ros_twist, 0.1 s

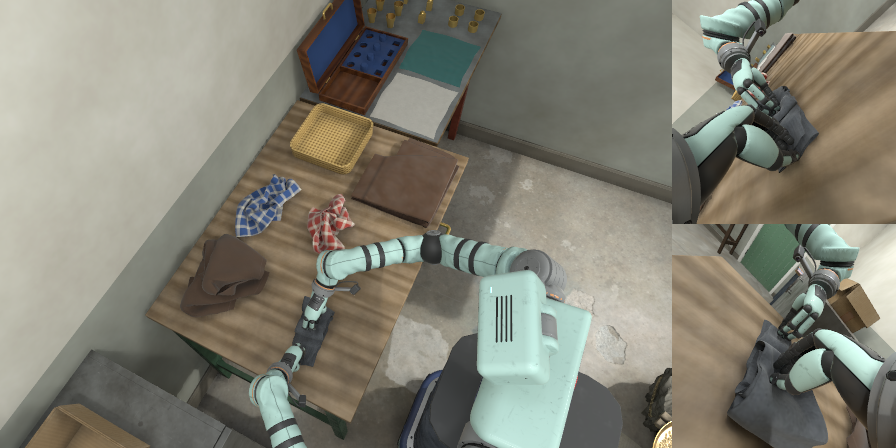R 569 17 824, 3 16 -99, 14 98 16, 6, tips 13 31 104, 17 50 106, 3 50 105. L 562 125 816, 2 -16 -99, -16 97 -16, 8, tips 13 -29 104, 18 -50 105, 4 -50 105. Base. Camera 256 355 2148, 26 -43 -86, -89 -45 -5

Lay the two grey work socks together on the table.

right_twist: {linear: {x: -0.017, y: -0.072, z: -0.001}, angular: {x: 0.00, y: 0.03, z: -0.12}}
right_gripper: {position: 0.010}
right_thumb: {thumb_x: 0.000, thumb_y: -0.009, thumb_z: 0.005}
right_index: {index_x: 0.000, index_y: 0.000, index_z: 0.000}
right_middle: {middle_x: 0.000, middle_y: 0.000, middle_z: 0.000}
left_twist: {linear: {x: 0.000, y: 0.000, z: 0.000}, angular: {x: 0.00, y: 0.00, z: 0.00}}
left_gripper: {position: 0.010}
left_thumb: {thumb_x: 0.000, thumb_y: 0.000, thumb_z: 0.000}
left_index: {index_x: 0.000, index_y: 0.000, index_z: 0.000}
left_middle: {middle_x: 0.000, middle_y: 0.000, middle_z: 0.000}
cmd_vel: {linear: {x: 0.000, y: 0.000}, angular: {z: 0.00}}
